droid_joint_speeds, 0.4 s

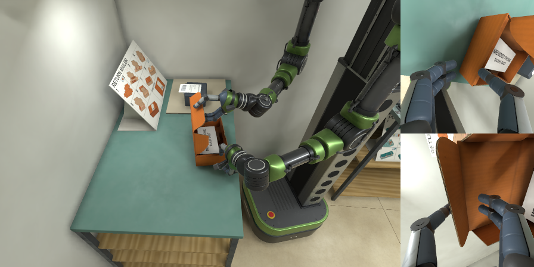R joints -43 -6 97 -116 -52 -73, 562 -10 1066, 94 -9 -33, -33 4 -94, 41, tips 0 -30 146, 12 28 147, -12 28 147. L joints 14 0 91 73 -90 92, 494 138 923, 12 -53 -84, 23 -81 54, 40, tips 0 29 145, 12 -28 147, -12 -28 147. Torso joints 739. Base. Camera 673 651 1646, -11 -68 -73, -98 18 -2

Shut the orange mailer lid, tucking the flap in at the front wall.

[0.13, 0.25, 0.64, 1.94, -0.30, -1.91, 0.68, 0.000, 0.000, 0.000, 0.000, 0.000, 0.000, 0.000, 0.000, 0.000, 0.00, 0.00, -0.01, 0.00, 0.00, 0.00, 0.80, 0.000, -0.001, 0.003, 0.000, 0.000, 0.000, 0.000, 0.000, 0.000, 0.000, 0.000, 0.000, 0.000]
